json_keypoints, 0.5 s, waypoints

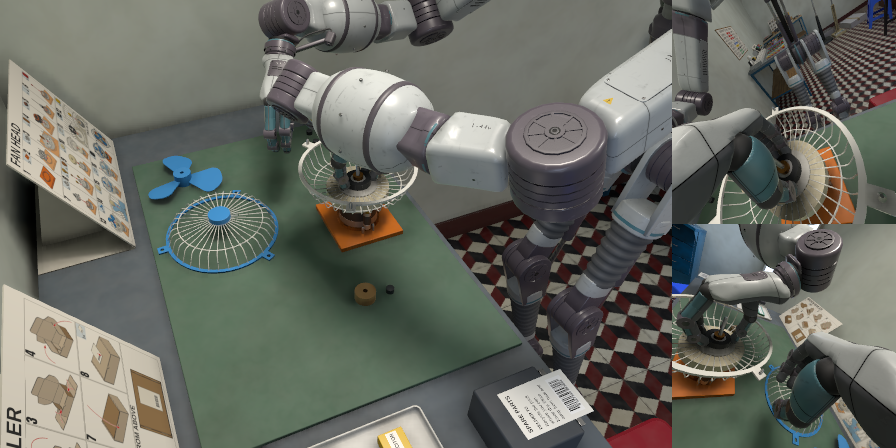R 658 -270 159, 10 17 -98, 55 81 20, 28, tips 21 34 153, 33 82 154, 9 83 154. L 553 -125 133, 0 -2 -100, 97 23 -1, 41, tips 22 -24 153, 34 -86 155, 9 -86 154. Base. Camera 943 701 844, -28 -68 -68, -92 40 -2
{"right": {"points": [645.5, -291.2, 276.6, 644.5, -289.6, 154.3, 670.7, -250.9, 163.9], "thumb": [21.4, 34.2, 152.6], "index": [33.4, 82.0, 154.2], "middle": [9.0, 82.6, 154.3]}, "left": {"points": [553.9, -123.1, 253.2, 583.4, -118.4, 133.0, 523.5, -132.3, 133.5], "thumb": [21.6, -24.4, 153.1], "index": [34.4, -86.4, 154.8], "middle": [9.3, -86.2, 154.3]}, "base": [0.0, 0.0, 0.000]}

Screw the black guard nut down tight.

{"right": {"points": [645.2, -291.2, 276.4, 644.2, -289.8, 154.0, 670.6, -250.6, 163.8], "thumb": [21.6, 34.7, 152.7], "index": [33.5, 81.9, 154.2], "middle": [8.7, 82.9, 154.1]}, "left": {"points": [555.3, -124.2, 253.0, 586.9, -119.9, 132.7, 521.8, -129.5, 133.3], "thumb": [21.2, -22.4, 153.2], "index": [34.6, -88.7, 155.0], "middle": [9.3, -88.2, 154.6]}}
